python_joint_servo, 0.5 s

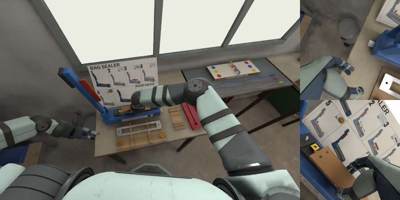R joints 90 -12 60 79 51 31 -16, 485 121 103, 0 0 -100, 96 27 0, 47, tips 12 10 105, 20 70 105, 5 70 105, -8 34 51. L joints 152 85 -10 123 41 8 25, 311 321 92, 10 -76 -64, -11 -65 75, 40, tips 13 -13 104, 20 -65 105, 5 -66 105, -8 -34 56. Torso joints 839. Base. Head 4 57. Camera 124 8 759, 54 4 -84, 7 -100 0
right.servo_j([1.572, -0.206, 1.047, 1.378, 0.884, 0.533, -0.274])
right.gripper.move(0.047)
right.move_thumb(0.012, 0.010, 0.105)
right.move_index(0.020, 0.070, 0.105)
right.move_middle(0.005, 0.070, 0.105)
right.move_ring(-0.008, 0.034, 0.051)
left.servo_j([2.654, 1.485, -0.170, 2.145, 0.717, 0.148, 0.443])
left.gripper.move(0.040)
left.move_thumb(0.013, -0.013, 0.104)
left.move_index(0.020, -0.065, 0.105)
left.move_middle(0.005, -0.066, 0.105)
left.move_ring(-0.008, -0.034, 0.056)
torso.move(0.839)
base.move(0.000, 0.000, 0.000)
head.move(0.069, 0.994)

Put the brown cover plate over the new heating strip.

right.servo_j([1.558, -0.219, 1.027, 1.364, 0.873, 0.555, -0.277])
right.gripper.move(0.033)
right.move_thumb(0.013, 0.014, 0.104)
right.move_index(0.020, 0.069, 0.105)
right.move_middle(0.005, 0.068, 0.105)
left.move_index(0.020, -0.066, 0.105)
